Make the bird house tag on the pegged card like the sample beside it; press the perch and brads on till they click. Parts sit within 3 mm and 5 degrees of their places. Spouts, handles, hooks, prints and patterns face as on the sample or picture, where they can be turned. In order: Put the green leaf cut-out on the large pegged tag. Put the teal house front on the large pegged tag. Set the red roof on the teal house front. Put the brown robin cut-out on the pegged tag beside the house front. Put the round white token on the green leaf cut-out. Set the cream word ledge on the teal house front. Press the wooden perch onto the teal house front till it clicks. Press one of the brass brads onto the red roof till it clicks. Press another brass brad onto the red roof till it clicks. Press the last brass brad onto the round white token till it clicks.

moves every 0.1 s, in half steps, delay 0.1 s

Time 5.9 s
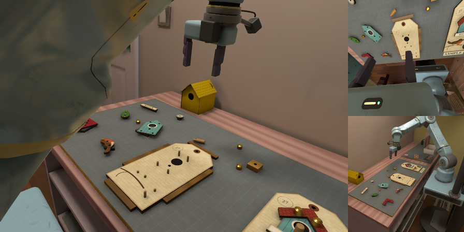C524 R523526364501600509570506429072e533454282

hold
B500503500
B500511500
B500522500
B500533500
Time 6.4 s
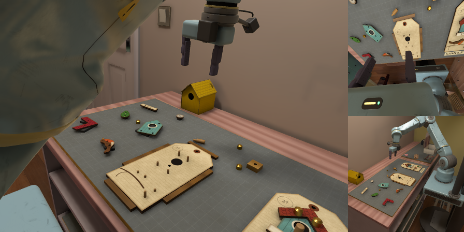C524 R520526368500600510570506429072e530454285

B500543500
B500551500
B501556500
B501561500
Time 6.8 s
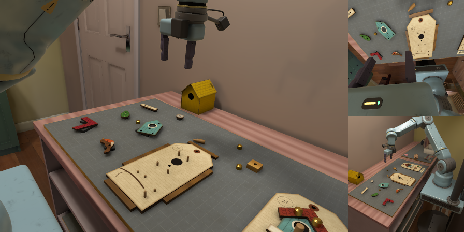C524 R503526386501600509570506429072e516454301

B500563500
B500564500
B500562500
B500559500
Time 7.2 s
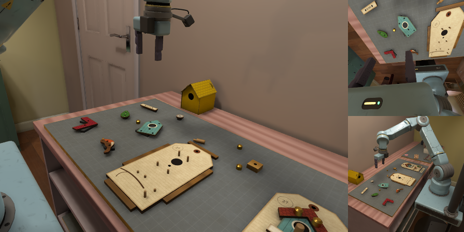C524 R483526405501600509570506429072e496454320

B500553500
B501546500
B501537500
B500527500
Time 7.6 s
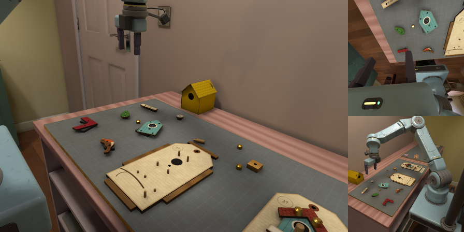C524 R471526418501600509570506429072e482454335

B500516500
hold
hold
B500500500
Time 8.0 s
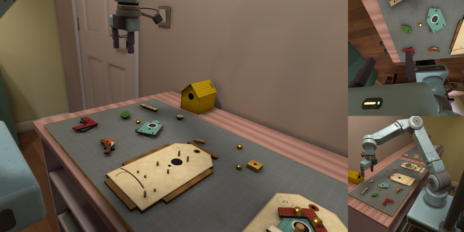C524 R469526421501600509570506429072e479454338

R500504500
R498512502e500512500
R500524500e500524500
R500534500e500536500
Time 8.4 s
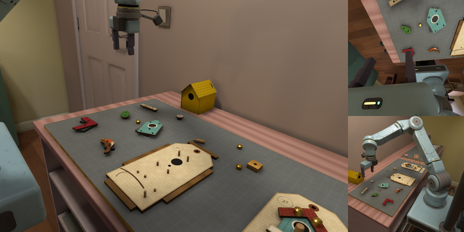C524 R468529421501600509570506429072e479456338

R500544500e500542500
R500554500e502546502
R500548500e502544502
R500540500e500540500
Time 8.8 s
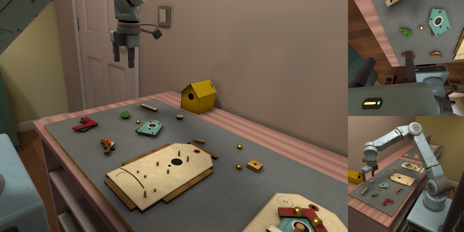C524 R468539421501600509570506429072e479466339

R500538500e500540500
R500542500e500542500
R500542500e500542500
R500540500e500540500
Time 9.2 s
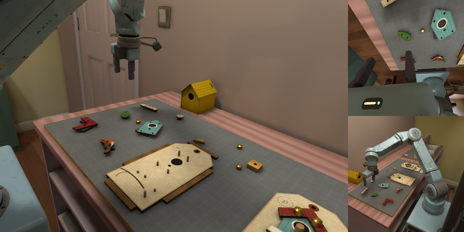C524 R468549421501600509570506429072e479475339

R500540500e500540500
R500538500e500538500
R500538500e500540500
R500538500e500540500
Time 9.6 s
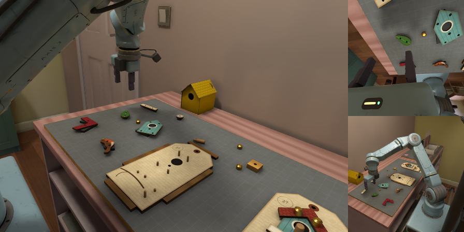C524 R468557421501600509570506429072e480484339

R500538500e500538500
R500538500e500538500
R500540500e500540500
R500538500e498540500
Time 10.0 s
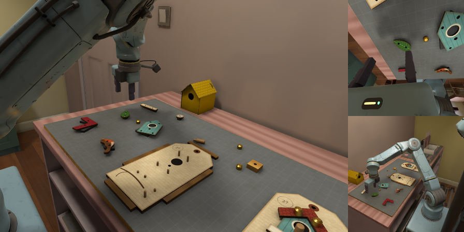C524 R468567421501600509570506429072e480492339

R500532500e496538497
R500520500e496528497
R500508500
hold
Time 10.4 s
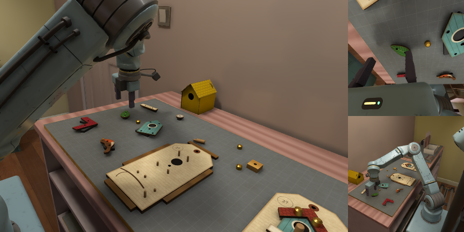C524 R468570421501600509570506429072e479498338

hold
hold
hold
R498502500498510502468
R498500500498520502500
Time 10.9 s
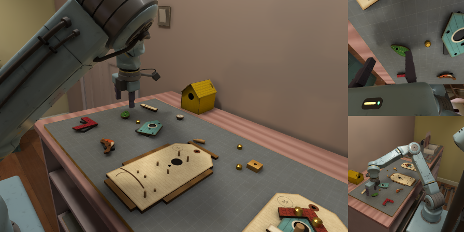C524 R468570421500600509569506428072e479498339

R496500499497528504500
R494500497495534505500
R494502497495538505500
R494500499497538506500
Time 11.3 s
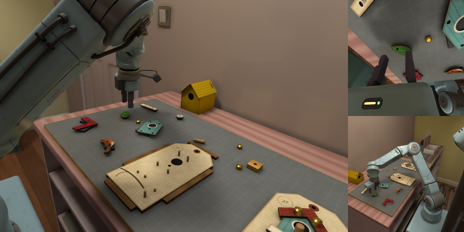C524 R467570421499600506551506414040e477496340

R494500499497538506500
R494500499497536506500e499500504
R494500499497536506500
R494502499497538508500
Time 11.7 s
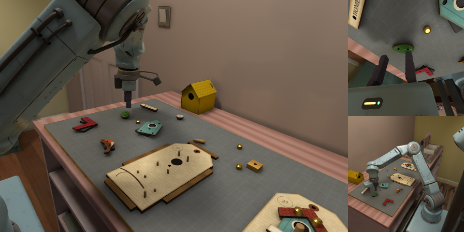C524 R466570421497600505525505403040e476496341

R492500499499538508500
R494500499499538508500
R494500499499538506500
R494500501501538506500
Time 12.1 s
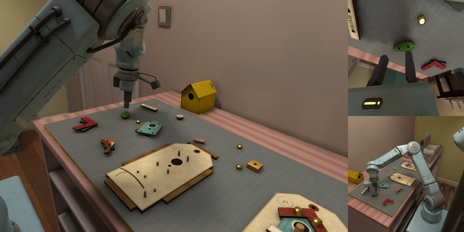C524 R465570420492600505495504400040e475494340

R494500501501536506500
R494500499501538508500
R494500501501536506500e499498492
R496500501501538506500
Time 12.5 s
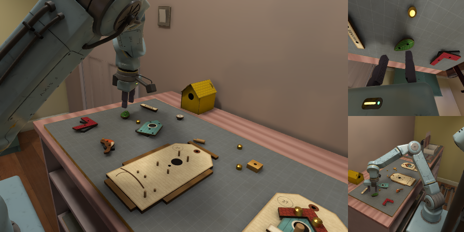C524 R463570420489599508467504406040e474493339

R494502501503538507500
R494500499503538507500
R494500499503536507500
R496500501503538507500
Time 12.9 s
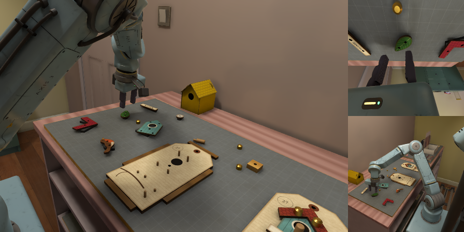C524 R462570421487598513441503419040e472491337

R496500501505538505500
R496500501505536505500
R496498501505536505500
R496500501505538505500
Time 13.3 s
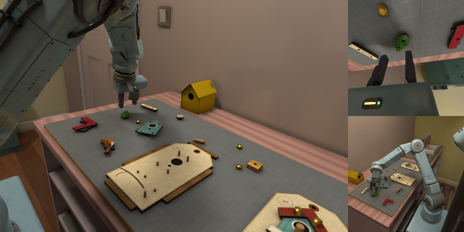C524 R461570421488597520421503439040e468488335

R494498501506538503500
R496500501506536503500
R496500501506536503500e476484496
R496500501506538503500
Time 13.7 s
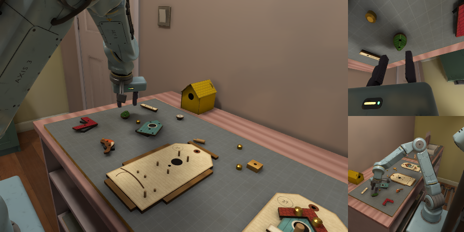C524 R460570421492596528407502464040e463484334

R496502501506538503500
R498506502506534503500
R500514500506524501500
R498520500502512500500
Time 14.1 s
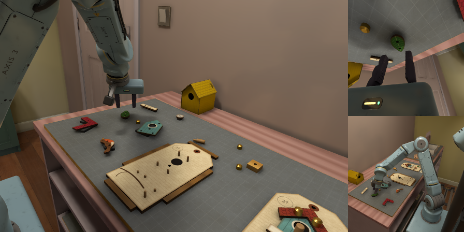C524 R460571421498594533401501490040e456480335

R498514500500504500500
hold
hold
hold
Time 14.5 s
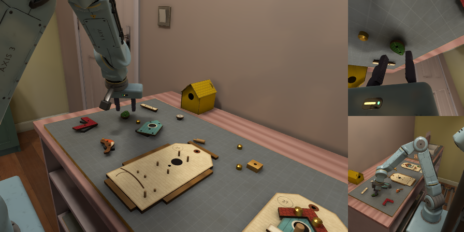C524 R459573421499594534400501493040e456480336

hold
R500510500498498502500
R500518498
R500520498498498502500
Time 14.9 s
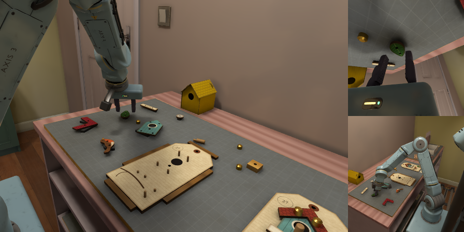C524 R459575421498594533400501492040e457481337

R500518500
hold
R500504500
hold
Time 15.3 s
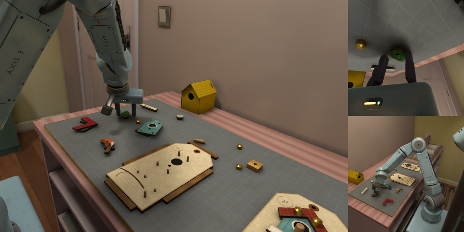C524 R459578421497595532400500492040e458482338

R500500500500500500460
hold
hold
hold
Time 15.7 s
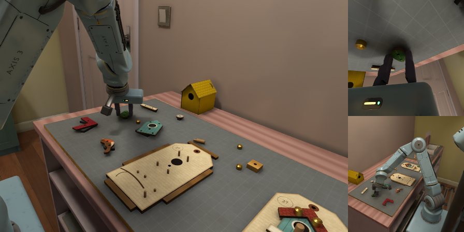C524 R459578421497595532400500492030e458482338

hold
hold
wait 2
R500488500
R500476498500502500500
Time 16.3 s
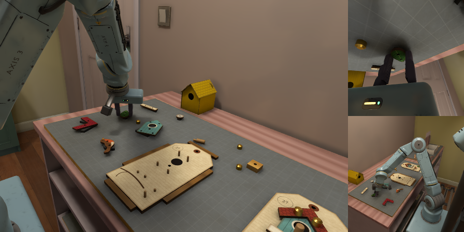C524 R459577421497595532400500492029e458482338

R505462483500506500500
R513456464500510500500
R524464437500518500500
R532480414500524500500
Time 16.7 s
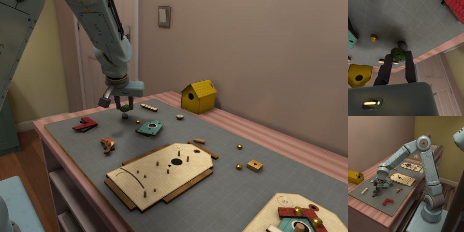C524 R462569413500595532400500500029e451477329

R536488403500528500500e425466444
R536490403500528500500e405464462
R533492406500526500500e402470480
R533494410500526500500e405476497
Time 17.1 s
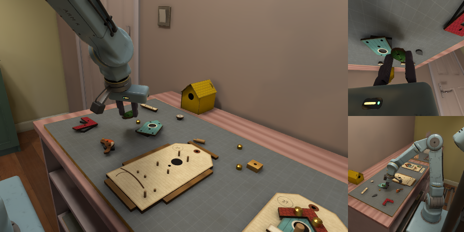C524 R470567392507594532402500520029e433470319

R530494412498526500500e403482519
R533496408498526500500
R534496403500528500500e420494546
R534498403500528498500e449498535
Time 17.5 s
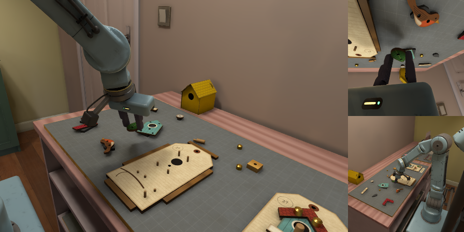C524 R477566372513595530408500540029e414467326

R534500405500528498500e475500516
R537504399500528500500e494502501
R535506399500528500500e508500491
R534504403498528500500
